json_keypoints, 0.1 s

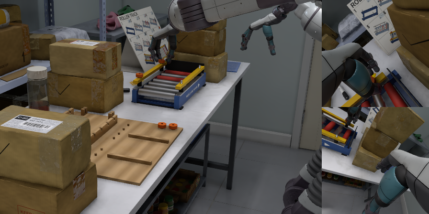R 304 -564 166, 0 0 -100, 94 -34 0, 119, tips 21 -14 152, 30 130 154, 6 130 155. L 704 -432 114, 0 0 -100, -96 26 0, 33, tips 21 -32 153, 33 -85 155, 9 -86 154. Base. Camera 146 1513 617, 26 -90 -34, -96 -29 3
{"right": {"points": [303.8, -563.7, 286.3, 238.4, -540.3, 166.2, 369.1, -587.7, 166.3], "thumb": [21.3, -13.6, 151.9], "index": [29.9, 129.6, 153.6], "middle": [5.8, 130.3, 154.5]}, "left": {"points": [703.2, -432.9, 233.6, 677.9, -425.3, 113.5, 729.4, -439.5, 113.7], "thumb": [21.1, -31.6, 153.3], "index": [33.3, -85.0, 154.6], "middle": [9.1, -85.6, 154.5]}, "base": [0.0, 0.0, 0.000]}

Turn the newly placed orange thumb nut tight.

{"right": {"points": [304.1, -561.9, 287.1, 238.8, -538.6, 167.0, 369.5, -586.0, 167.2], "thumb": [21.2, -13.5, 151.9], "index": [30.0, 129.5, 153.6], "middle": [5.7, 130.2, 154.5]}, "left": {"points": [727.9, -405.9, 234.2, 703.0, -398.7, 114.1, 754.1, -412.8, 114.4], "thumb": [21.5, -31.6, 153.4], "index": [33.5, -85.2, 154.1], "middle": [9.2, -85.2, 154.1]}, "base": [-0.3, -0.3, -0.001]}
